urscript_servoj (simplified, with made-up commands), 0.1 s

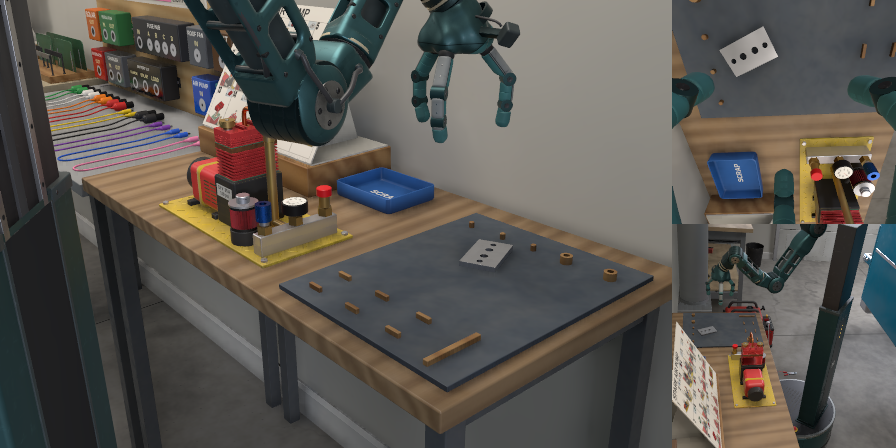R joints -54 27 108 -30 -103 -147, 382 328 220, 1 0 -100, -99 -12 -1, 109, tips 0 -66 153, 53 31 153, -53 31 153. Torso joints 774. Base. Camera 253 -648 468, -3 93 -38, 100 2 -3
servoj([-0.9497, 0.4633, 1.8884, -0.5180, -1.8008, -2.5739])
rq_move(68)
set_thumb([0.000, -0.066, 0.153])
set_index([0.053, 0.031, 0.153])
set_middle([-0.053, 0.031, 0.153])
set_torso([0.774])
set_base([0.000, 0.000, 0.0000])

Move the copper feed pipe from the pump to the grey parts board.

servoj([-1.0697, 0.4517, 1.9178, -0.5312, -1.8323, -2.5567])
rq_move(99)
set_thumb([0.000, -0.058, 0.153])
set_index([0.043, 0.025, 0.153])
set_middle([-0.043, 0.025, 0.153])
set_base([0.000, 0.000, 0.0003])
